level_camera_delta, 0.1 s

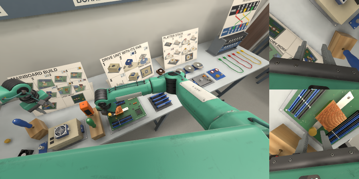R -165 657 277, -1 100 1, 99 1 -16, 34. L -523 581 275, -1 100 -1, -56 -1 -83, 42. Base. Camera 1580, 0 81 59, 100 0 0

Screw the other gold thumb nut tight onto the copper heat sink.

R500500503500454499500 L500500500 B500500500
